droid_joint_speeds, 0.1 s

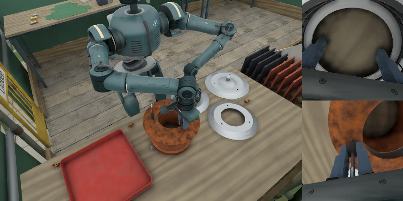R joints 96 20 -96 68 -83 89 -42, 561 -103 216, 0 0 -100, -100 0 0, 15. L joints 80 43 -115 123 -116 68 16, 319 149 21, 1 -1 -100, -94 -33 0, 88. Torso joints 382. Base. Camera 871 -412 829, -60 33 -73, 54 84 -7

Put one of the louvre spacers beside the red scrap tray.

[0.29, -0.07, 0.15, -0.17, 0.16, 0.35, -0.07, 1.00, 0.00, 0.00, 0.00, -0.01, 0.00, 0.00, 0.00, 0.20, 0.000, 0.000, 0.000, 0.00]
